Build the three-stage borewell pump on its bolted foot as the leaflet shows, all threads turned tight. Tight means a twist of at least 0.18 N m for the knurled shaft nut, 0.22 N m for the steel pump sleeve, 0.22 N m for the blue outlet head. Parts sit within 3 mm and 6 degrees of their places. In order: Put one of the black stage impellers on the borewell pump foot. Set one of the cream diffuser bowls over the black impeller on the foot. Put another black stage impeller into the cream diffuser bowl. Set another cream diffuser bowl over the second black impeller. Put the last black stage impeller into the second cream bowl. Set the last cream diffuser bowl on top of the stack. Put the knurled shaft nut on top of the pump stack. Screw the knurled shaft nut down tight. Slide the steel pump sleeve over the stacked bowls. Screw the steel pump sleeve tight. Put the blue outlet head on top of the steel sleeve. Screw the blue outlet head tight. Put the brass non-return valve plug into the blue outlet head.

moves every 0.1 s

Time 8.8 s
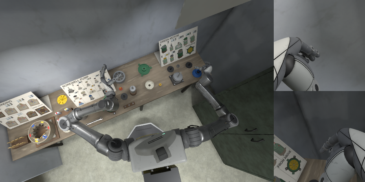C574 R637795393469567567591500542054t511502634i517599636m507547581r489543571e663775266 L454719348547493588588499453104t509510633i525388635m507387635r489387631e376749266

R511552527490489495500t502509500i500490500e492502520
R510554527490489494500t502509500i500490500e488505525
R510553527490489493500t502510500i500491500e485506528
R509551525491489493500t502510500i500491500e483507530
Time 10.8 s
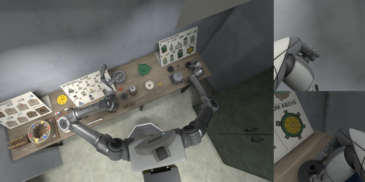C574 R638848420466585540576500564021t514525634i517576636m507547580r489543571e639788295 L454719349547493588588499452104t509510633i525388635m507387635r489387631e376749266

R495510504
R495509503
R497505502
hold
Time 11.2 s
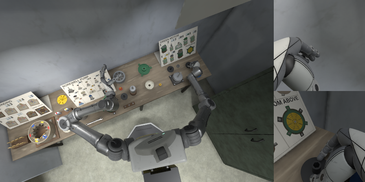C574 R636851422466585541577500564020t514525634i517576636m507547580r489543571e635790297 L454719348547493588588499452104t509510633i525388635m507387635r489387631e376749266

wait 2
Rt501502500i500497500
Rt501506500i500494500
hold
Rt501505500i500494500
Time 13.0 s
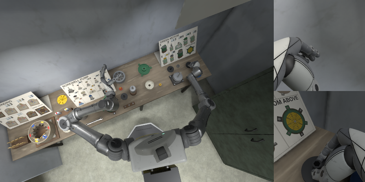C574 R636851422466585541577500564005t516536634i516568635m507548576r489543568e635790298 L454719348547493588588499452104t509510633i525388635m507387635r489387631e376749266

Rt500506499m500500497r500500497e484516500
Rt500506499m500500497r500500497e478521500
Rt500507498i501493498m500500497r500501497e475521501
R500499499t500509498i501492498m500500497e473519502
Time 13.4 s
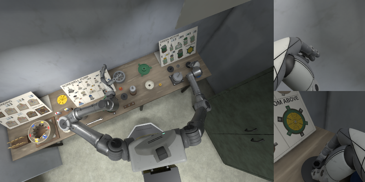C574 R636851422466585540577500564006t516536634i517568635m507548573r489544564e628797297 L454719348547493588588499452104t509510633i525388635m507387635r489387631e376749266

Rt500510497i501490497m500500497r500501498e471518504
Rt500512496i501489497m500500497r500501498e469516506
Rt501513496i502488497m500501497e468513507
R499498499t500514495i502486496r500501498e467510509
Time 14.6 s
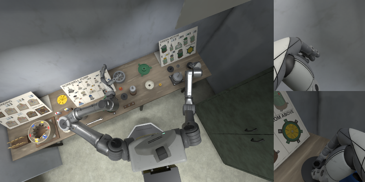C574 R633835412472585545584499555006t516536634i516568635m507549568r489546561e605814291 L454719348547493588588499452104t509510633i525388635m507387635r489387631e376749266

R484455460500513501500t500512496i502489497m500500499
R484455459500513501500t500513496i502487496
R483456459499512500500t500514495i502485495
R480460461499512500500t500514495
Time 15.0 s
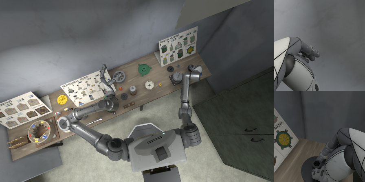C574 R627817395480584550592499538005t516537634i517568635m507549568r489546561e597820285 L454719348547493588588499452104t509510633i525388635m507387635r489387631e376749266

R476465462499512500500t500514496i502486496e480505499
R470471462499512501500t500514496e481504498
R465476463499512501500t500514496e488503497
R459482464499513500500t500514495e482504496
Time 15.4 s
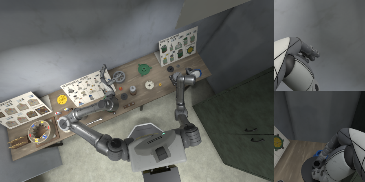C574 R615805380489584553598500521005t516537634i516567635m507549568r489546561e589822283 L453719348547493588588499452104t509510633i525388635m507387635r489387631e376749266

R455488464499513500500t500514495e472505496
R453492466499512501500t500514495e461504496
R454494469499511501500t500514496e456502495
R462495475499509500500t500514496
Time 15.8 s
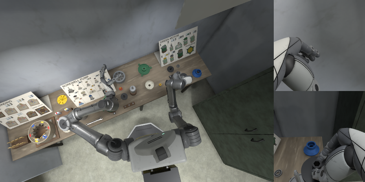C574 R597801366498584554600500503005t516537634i516567635m507549568r489546561e575824280 L453719348547493588588499453104t509510633i525388635m507387635r489387631e376749266

R473496482499506500500t500514496
R485498490499503500500t500514495
R494499496t500514495
Rt499512496i502488496
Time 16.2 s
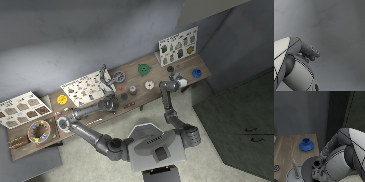C574 R590800361502585553600499497005t516537634i516567635m507549567r489546561e568824279 L453719348547493588588499452104t509510633i525388635m507387635r489387631e376749266

Rt499508498i501493498
Rt499506498i501494498m500500501
Rt499506498m500500502r500500501
Rt499507498
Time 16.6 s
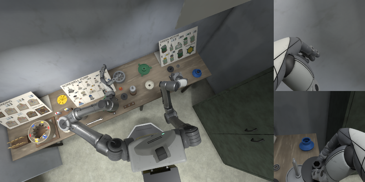C574 R589800361502585553600500497006t516536634i516568635m507549568r489546561e568824279 L453719348547493588588499452104t509510633i525388635m507387635r489387631e376749266

R502500499t499507498
Rt499507498m500499501r500500501
Rt499507498
Rt499507498
Rt499507498
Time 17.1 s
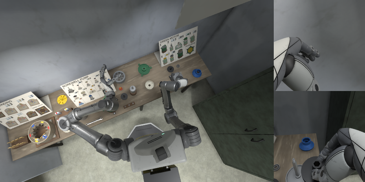C574 R590800361502585553600500497005t516536634i517568635m507548570r489546562e568824279 L453719348547493588588499452104t509510633i525388635m507387635r489387631e376749266

R502500502t498507498
R506501511500498501500t498507498
R510502522500495501500t498507498
R513503532500493500500t498508498
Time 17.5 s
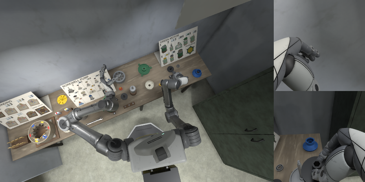C574 R592801368499585552600500502005t516536634i517568635m507548570r489546562e570823281 L453719348547493588588499452104t509510633i525388635m507387635r489387631e376749266

R515505536501493500500t499509498i502492498m500501500r500500499e517494516
R515505535501493500500t499511497i502490497m500501499
R514504529501494500500t499512497i502489497
R509505517501496500500t499513496i501487496m500500498r500500499
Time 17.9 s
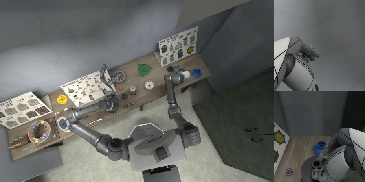C574 R597804381494585552599500511005t516537634i517568635m507548569r489546561e576821288 L453719348547493588588499452104t509510633i525388635m507387635r489387631e376749266

R504507506501498500500t499514495i501486496
R501510501t499514495i502486496
R500511499t499510497i502490497r500501499
R500512499t498506498i501494498
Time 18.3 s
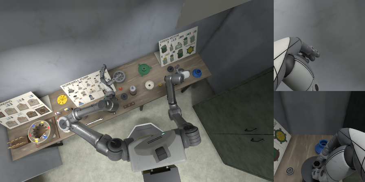C574 R597808382494585553599500512005t516537634i517568635m507548568r489547560e577822286 L453719348547493588588499452104t509510633i525388635m507387635r489387631e376749266

R501513499t498506498m500500501r500500501
R501512499t498506498m500500502
R501511499t498507498i501494499r500499502
Rt498507498
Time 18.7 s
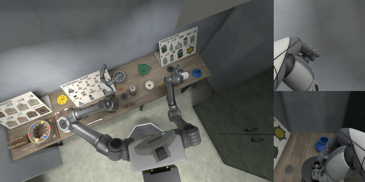C574 R598813382494585553599500512006t516536634i517568635m507548569r489546562e576823283 L453719348547493588588499452104t509510633i525388635m507387635r489387631e376749266

R501502499t498507498
Rt498507498m500500501
Rt498507498
R501501499t498507498
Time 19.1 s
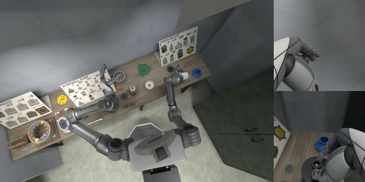C574 R598813382494585553599500512006t516536634i517568635m507548570r489546562e576823282 L453719348547493588588499452104t509510633i525388635m507387635r489387631e376749266

R501508499t498507498e505502497
R501517499t498507498e513503493
R501524499t498507498e520504489
R501527499t498507498e522504489
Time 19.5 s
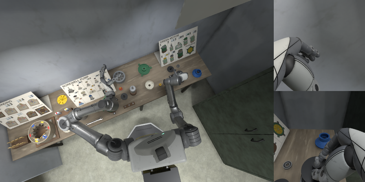C574 R597821382494585553599500512006t516536634i517568635m507548570r489546562e581825279 L453719348547493588588499452104t509510633i525388635m507387635r489387631e376749266

R501527499t498507498i501493498e522503490
R501525499t498509498i501491498m500500499e521502492
R501519499t498511497i501490497r500500499e517500494
R501513500t499512497i502489497m500501498e512500497
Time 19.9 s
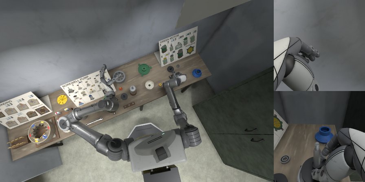C574 R597830382494585553599500512005t516536634i517567635m507548569r489546562e589826275 L453719348547493588588499452104t509510633i525388635m507387635r489387631e376749266

R500509499t499514495i502488496e506500498
R500507499t498509497i501493498r500501499
Rt498508498i500494498
Rt498506499m500499501
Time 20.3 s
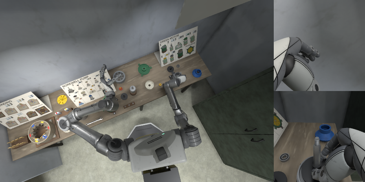C574 R597833382494585553599500512005t516537634i517568635m507549568r489547561e591826274 L453719348547493588588499452104t509510633i525388635m507387635r489387631e376749266

R501501500t498507498i501492498r500499501
Rt498509497i501490497
Rt499507498i501493498m500500499r499500500
Rt499502500i500498500r500501499
Rt500500501i500501500m500501500
Rt500499500i500501500
Rt500499500i500501500
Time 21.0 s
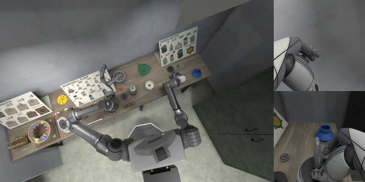C574 R597832382494585553599500512007t516536635i516569635m508549569r489547560e591826274 L453719348547493588588499452104t509510633i525388635m507387635r489387631e376749266

Rt500498500i500501500
Rt499496500i500504500
Rt498489500i500508500m500500502r500498504
Rt498486500i500510500m499498507r500499505
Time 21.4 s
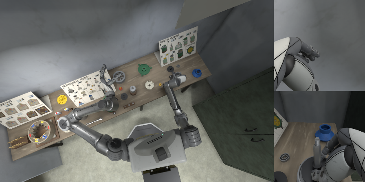C574 R598833382494585553599500512010t516534634i517572635m508549569r489546561e591826274 L453719348547493588588499452104t509510633i525388635m507387635r489387631e376749266

Rt498486500i500509500m499498508r500499506
Rt498488500i499507500m499499508r500499506
Rm500500505r500499505
R500500498t499497500i499501500r500498504
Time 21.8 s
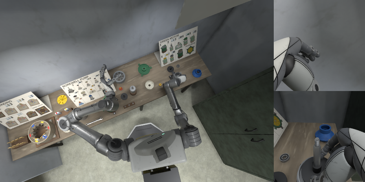C574 R598833382494585553599500512025t514522633i516581635m507547579r489544569e591826274 L453719348547493588588499452104t509510633i525388635m507387635r489387631e376749266

R501492493t500501500
R502482488t501508499i501493499m500500499r500499500
R504472484501498500500t501514498i502488498m500500497r500500497
R506465483502496501500t501515498i502486498m500500496
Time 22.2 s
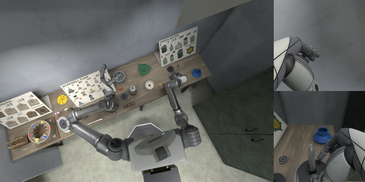C574 R598826378493584553599500513017t515528633i517576634m507547578r489543570e591826272 L453719348547493588588499452104t509510633i525388635m507387635r489387631e376749266

R512458485505493501500t499497501i499502501m500500502r500500502e517498497
R517453489509488502500t499495501i499502501m500500503r500500503e526497495
R521449492512484503500t498491502i498507502m500500502e532495494
R523446493513483504500m500500501e533493495
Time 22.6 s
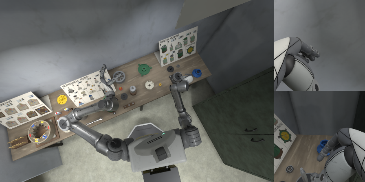C574 R604807374482578560596501528017t515527633i517575635m507547579r489543571e601825270 L453719348547493588588499452104t509510633i525388635m507387635r489387631e376749266

R522448493513483505500e533491496
R519453494511485505500e529491498
R514464496509488504500e522492500
R509476497506492503500
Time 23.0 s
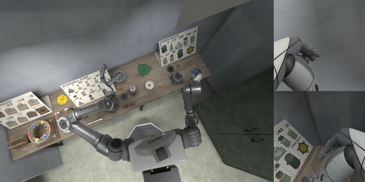C574 R610788372464566566588500548020t514525634i516577636m507547580r489543571e613822269 L454719348547493588588499452104t509510633i525388635m507387635r489387631e376749266

R505488498
hold
hold
hold
hold
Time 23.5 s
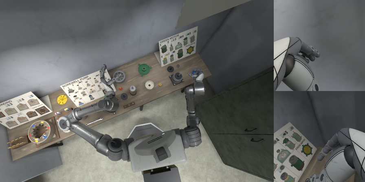C574 R611785372461564566586500551020t514525634i516577636m507547580r489543571e614821269 L453719348547493588588499452104t509510633i525388635m507387635r489387631e376749266

hold
B498504502
B494511506
B490520510
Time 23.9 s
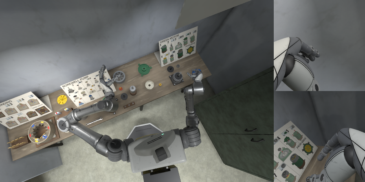C574 R608786372460564565586501552020t514525634i516577636m507547580r489543571e612821268 L451719346546493588588499453104t509510633i525388635m507387635r489387631e374749264

B486527514
B481534518
B477540521
B475546524
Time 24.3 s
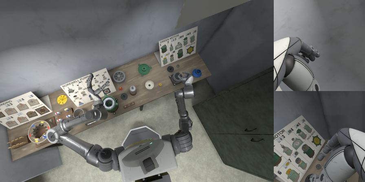C574 R586785365456564563583500556020t514525634i516577636m507547580r489543571e598821263 L430719331542493591591499458104t509510633i525388635m507387635r489387631e360749247

B472552527
B469556530
B466560532
B465562533
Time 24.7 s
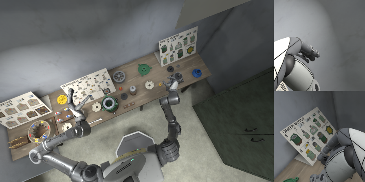C574 R551785352451564559577500563020t514525634i516577636m507547580r489543571e573821252 L399719305533493594594499466104t509510633i525388635m507387635r489387631e338749217

B464564534
B464564535
B464564534
B465563533
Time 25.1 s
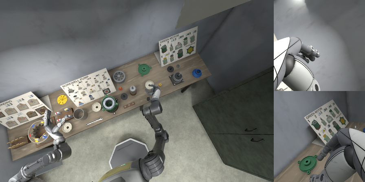C574 R514785335446564554571500571020t514525634i516577636m507547580r489543571e546821238 L367719273524493597597499476104t509510633i525388635m507387635r489387631e315749179

B466561533
B468558531
B470555529
B473549526
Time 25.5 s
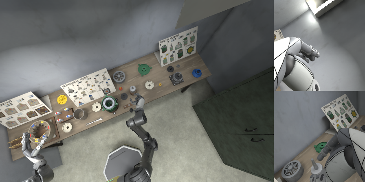C574 R482785316441564550564500576020t514525634i516577636m507547580r489543571e522821222 L341719241516493599599499484104t509510633i525388635m507387635r489387631e297749142

B476543523
B479537520
B483531516
B487523512
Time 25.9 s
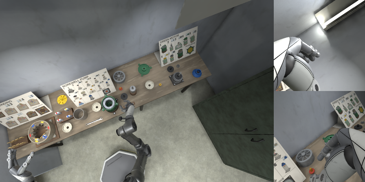C574 R463785303439564546560500580020t514525634i516577636m507547580r489543571e507821210 L327719220510493599599499490104t509510633i525388635m507387635r489387631e288750118

B492516508
B496508504
hold
hold
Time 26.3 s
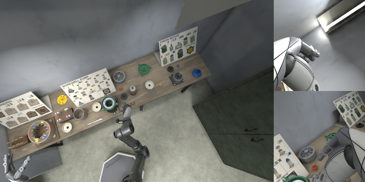C574 R460785300438564545559500580020t514525634i516577636m507547580r489543571e503821207 L324719217509493599600499491104t509510633i525388635m507387635r489387631e285750111

hold
hold
hold
hold
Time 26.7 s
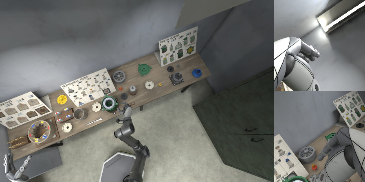C574 R460785300438564545559500581020t514525634i516577636m507547580r489543571e503821207 L324719216509493599600499491104t509510633i525388635m507387635r489387631e285749111

hold
hold
hold
Rt499494501i501507501m499501504
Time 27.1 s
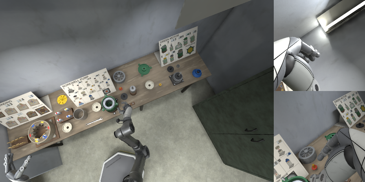C574 R460785300438564545559500580020t514525634i516577636m507547580r489543571e503821207 L324719217509493599600499491104t509510633i525388635m507387635r489387631e285749111

Rt497483502i502518502m499506526
Rt496476501i505524501m498531549
Rt496475499i506527498m498554549
Rt497483498i506518497m500558529
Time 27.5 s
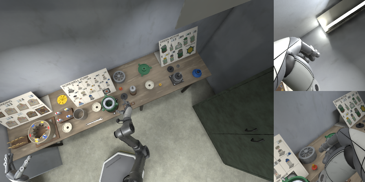C574 R460785300438564545559500580081t510498635i521606636m504585633r489543571e503821207 L324719217509493599600499491104t509510633i525388635m507387635r489387631e285749111

Rt498488498i505510498m503539508
Rt499494498m502518500
Ri502503499
R497499498
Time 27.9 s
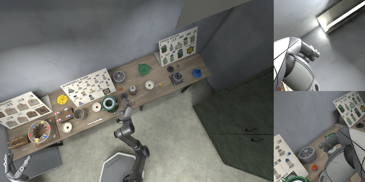C574 R460785300438564545559500580103t509491633i525611635m506613636r489543571e503821207 L324719217509493599600499491104t509510633i525388635m507387635r489387631e285749111

R488498497
R475498496501499501500
R459497495501498501500
R447496493501497501500
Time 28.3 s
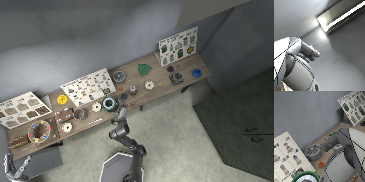C574 R447784299437563545558500582103t509490633i525610636m506613636r489543571e496822208 L324719217509493599600499491104t509510633i525388635m507387635r489387631e285750111

R441496491501497502500e464500509
R439496489501496502500
R440496487501496502500
R441496483501496502500e461499501
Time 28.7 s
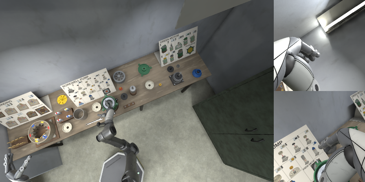C574 R422783295433561543554500584103t509490633i525610636m506613636r489543571e481822211 L324719217509493599600499491104t509510633i525388635m507387635r489387631e285749111

R442497479501497502500e466498499
R443497476501497502500e478495505
R444498473501496502500e481495506
R446500471501496502500e484493509
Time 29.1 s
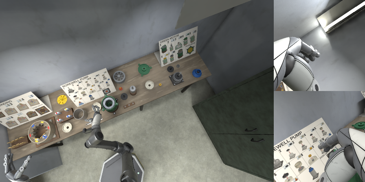C574 R397782285430559541550500586103t509490633i525610636m506613636r489543571e469820212 L324719216509493599600499491104t509510633i525388635m507387635r489387631e285749111

R446500470501496502500e484491512
R447500469501496502500e482489512
R448499467500496502500e481487514
R450501466500496502500e483484518
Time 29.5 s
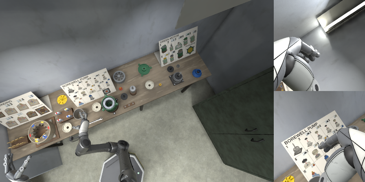C574 R374782272427557539547500588103t509490633i525610636m506613636r489543571e462816217 L324719216509493599600499491104t509510633i525388635m507387635r489387631e285749111

R455506466500496502500e483489511
R463515469500496502500e488496501
R473531476500496502500e504501500
R483546483500496502500e518508496
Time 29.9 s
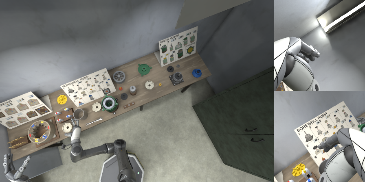C574 R359791260424554536543499590103t509490633i525610636m506613636r489543571e457814219 L324719216509493599600499491104t509510633i525388635m507387635r489387631e285749111

R491557489500496502500e523514488
R493561490500496502500e522519478
R493562490501496502500
R493561490501496502500
